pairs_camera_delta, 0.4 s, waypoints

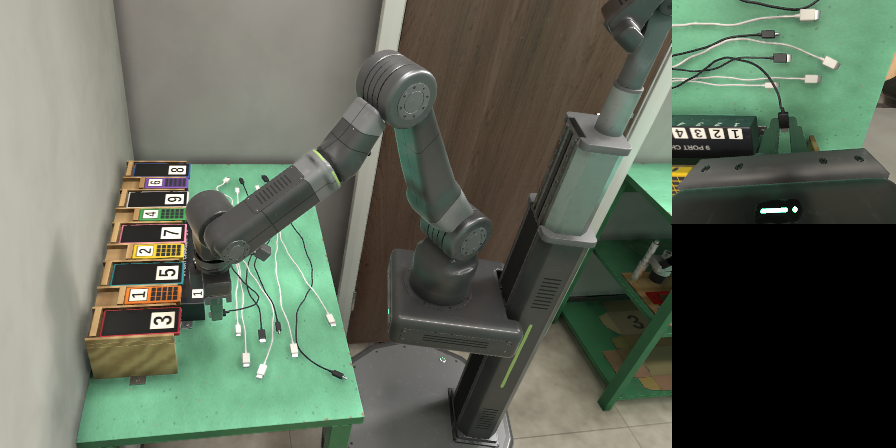R -230 166 1066, -10 79 61, 27 61 -75, 13. Camera 895, 11 -79 -61

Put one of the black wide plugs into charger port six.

position x=+0 y=-85 z=+135 rotation rx=-0.2 ry=+2.9 rz=+2.5 grip=-13
